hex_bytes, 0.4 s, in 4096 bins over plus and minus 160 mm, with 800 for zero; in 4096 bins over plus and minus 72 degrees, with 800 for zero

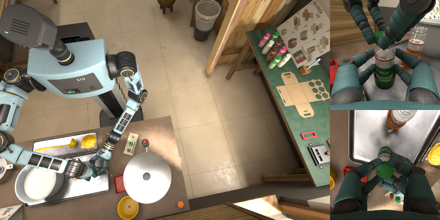R -408 1067 41, 0 100 -1, -45 1 89, 11, tips 19 -13 130, 19 14 131, -19 13 130, -19 -12 130. L -407 1120 46, -44 12 -89, -90 0 44, 32, tips 19 24 130, 19 -25 131, -19 -25 131, -19 24 130. Base. Camera 1192, 0 93 36, 100 0 0

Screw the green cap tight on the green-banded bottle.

8007FE80A7F2808D2BFFF80080080080080A80C80080780C80080280C800800800800800800D7E800800800800800800800800800800800800800800800
